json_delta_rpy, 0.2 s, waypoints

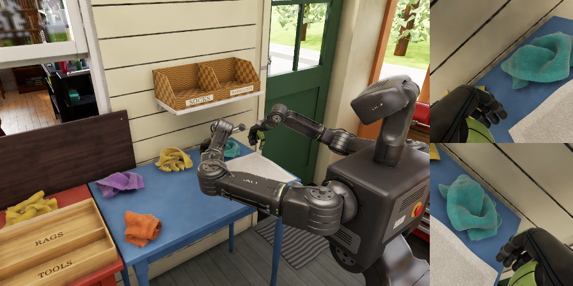R 649 -101 866, 1 0 -100, 100 7 1, 38, tips 15 20 124, 21 74 125, 4 73 125, -13 74 122, -28 76 109. L 658 137 866, 0 0 -100, -100 5 0, 37, tips 15 -21 125, 21 -73 125, 4 -74 125, -13 -74 122, -28 -75 109. Base. Camera -293 742 1536, 75 -48 -46, -55 -84 -2

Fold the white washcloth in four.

{"right": {"position": {"x": 12.9, "y": 3.0, "z": -17.7}, "rotation": {"roll": 0.1, "pitch": 0.3, "yaw": -3.5}, "thumb": {"thumb_x": -0.4, "thumb_y": -0.1, "thumb_z": 0.0}, "middle": {"middle_x": 0.0, "middle_y": 0.2, "middle_z": 0.5}, "ring": {"ring_x": 0.0, "ring_y": -0.1, "ring_z": 0.0}, "little": {"little_x": 0.1, "little_y": -0.2, "little_z": 0.0}}, "left": {"position": {"x": 10.3, "y": 0.2, "z": -17.6}, "rotation": {"roll": 0.0, "pitch": -0.1, "yaw": 3.0}, "thumb": {"thumb_x": 0.2, "thumb_y": -0.5, "thumb_z": 0.0}, "index": {"index_x": 0.0, "index_y": -0.1, "index_z": 0.0}, "middle": {"middle_x": 0.0, "middle_y": -0.1, "middle_z": 0.0}, "ring": {"ring_x": 0.1, "ring_y": 0.6, "ring_z": -0.1}, "little": {"little_x": 0.2, "little_y": 0.6, "little_z": 0.0}}, "base": {"forward": 0.0, "left": 0.1, "turn_left": 0.0}}
